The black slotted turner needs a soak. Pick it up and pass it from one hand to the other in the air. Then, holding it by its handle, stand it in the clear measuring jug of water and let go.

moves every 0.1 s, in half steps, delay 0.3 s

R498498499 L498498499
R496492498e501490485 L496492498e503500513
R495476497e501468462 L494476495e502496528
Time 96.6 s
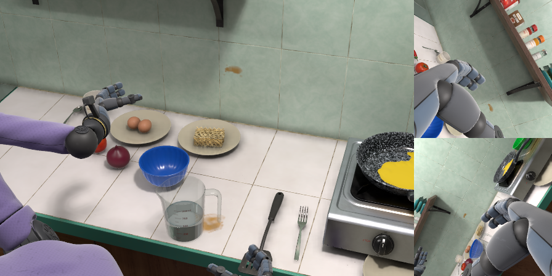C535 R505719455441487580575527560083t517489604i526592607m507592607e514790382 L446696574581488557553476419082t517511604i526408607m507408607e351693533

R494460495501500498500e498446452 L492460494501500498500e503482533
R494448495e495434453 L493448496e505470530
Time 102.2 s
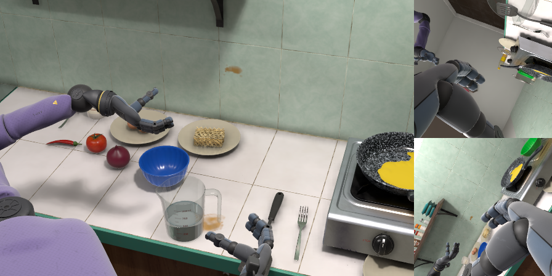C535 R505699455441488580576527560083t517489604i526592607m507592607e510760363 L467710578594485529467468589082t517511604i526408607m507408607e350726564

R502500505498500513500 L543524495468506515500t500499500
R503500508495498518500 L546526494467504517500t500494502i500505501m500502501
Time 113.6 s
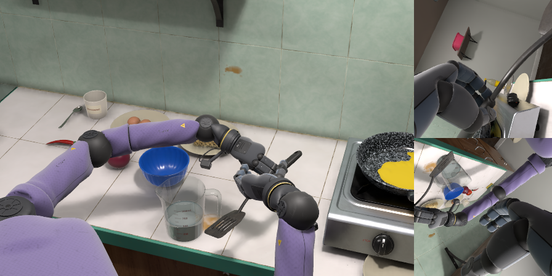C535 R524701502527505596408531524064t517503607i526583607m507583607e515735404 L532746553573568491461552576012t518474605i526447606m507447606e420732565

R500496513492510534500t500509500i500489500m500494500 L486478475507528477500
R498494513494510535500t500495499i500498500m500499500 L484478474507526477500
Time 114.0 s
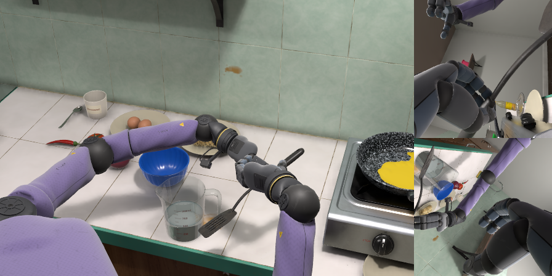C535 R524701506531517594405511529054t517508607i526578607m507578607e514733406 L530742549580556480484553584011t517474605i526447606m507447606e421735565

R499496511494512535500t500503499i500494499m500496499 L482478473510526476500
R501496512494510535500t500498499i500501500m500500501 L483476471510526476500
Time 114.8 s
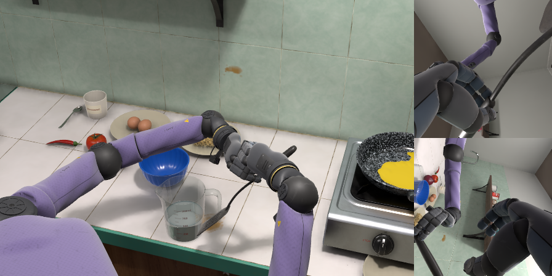C535 R525701513530543585419464546046t517510606i526571607m507571607e512731411 L523731537583530452537536586011t517474605i526447606m507447606e427737561

R503506513499502506500 L493478487504508493500
R501502507 L496486491t502467483i500525485
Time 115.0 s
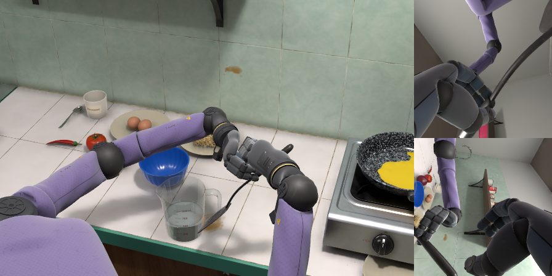C535 R525701514528546584423459548045t517510606i526571607m507571607e512730411 L522729535581527448543532584011t517474605i526447606m507447606e428736561

L496494494501502498500
L497496496
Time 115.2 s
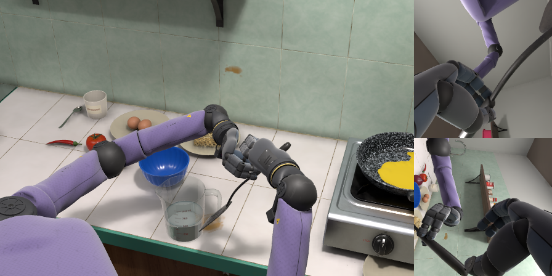C535 R526702516527549583426455551046t517510606i526571607m507571607e511730413 L521726533580524445548528583011t517474605i526447606m507447606e429734560

hold
hold
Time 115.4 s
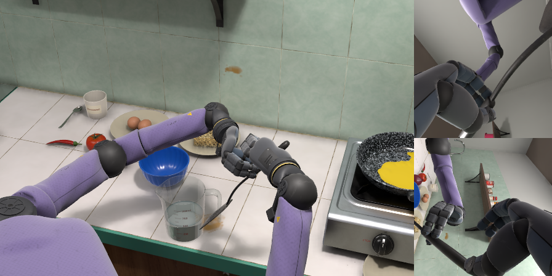C535 R526703517527549583427455551046t517510606i526571607m507571607e511730413 L520725533580524444550527582011t517474605i526447606m507447606e430734560

hold
L498496495
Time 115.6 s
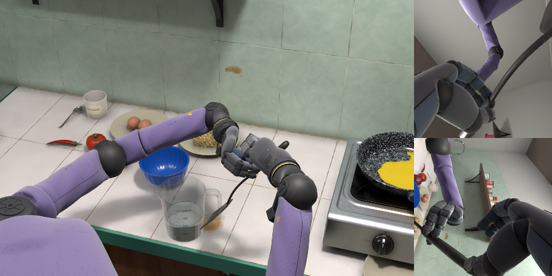C535 R526703517527549583427455551046t517510606i526571607m507571607e511730413 L520725533580523444550527582011t517474605i526447606m507447606e430734560

hold
R498496495
hold
R497496496
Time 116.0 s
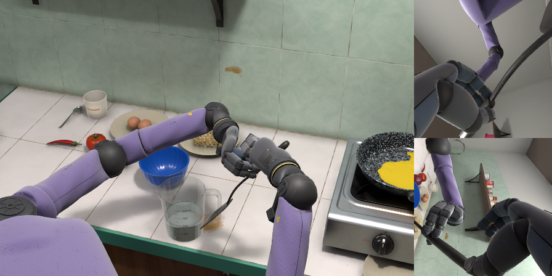C535 R526703517527549583427455551046t517509606i526571607m507571607e511730413 L520725533580523444550527582011t517474605i526447606m507447606e430734560

hold
R501502503504500502500
R508512515508498506500
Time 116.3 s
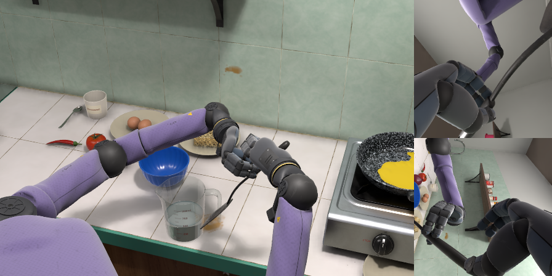C535 R526703516527549583427455551046t517509606i526571607m507571607e511730413 L520725533580523444550527582011t517474605i526447606m507447606e430734560

R514522525512496508500t500503500i500498500m500499500 L499498497
R517526533515494510500t500509499i500494499m500497499
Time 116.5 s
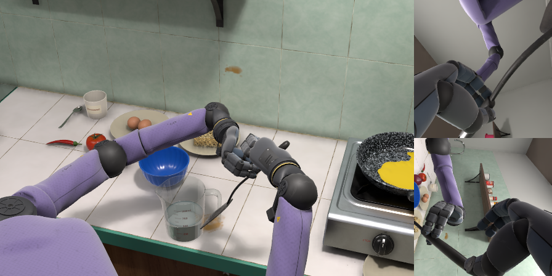C535 R526703517527549583427454551046t517509606i526571607m507571607e511730413 L520725533580523444550527582011t517474605i526447606m507447606e430734560

R516526535513496509500t500505500i500497500m500498500e480504535
R512522533506498505500t501516498i500488498m500493499e483484529
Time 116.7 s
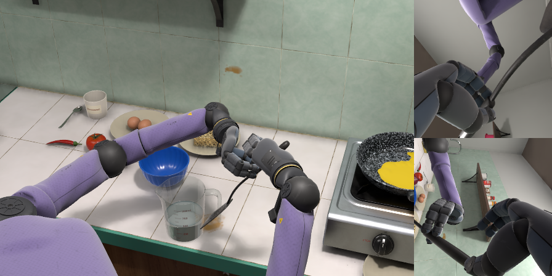C535 R528705519525546585428451548046t517510606i526571607m507571607e510732415 L520725533580523444550527582011t517474605i526447606m507447606e430734560

R511516528t500502500i500498500m500499500e483474529
R504510522t501512498i500490498m500495499e480476526
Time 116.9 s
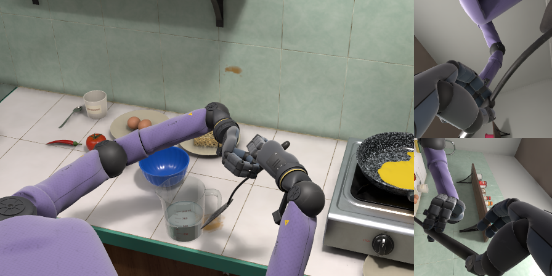C535 R530708523521542588429445543039t517514605i526568606m507568606e508734419 L521725533580523444550527582011t517474605i526447606m507447606e430734560

R503506513t499494501i500501501m500501501e483484520
Re491490509
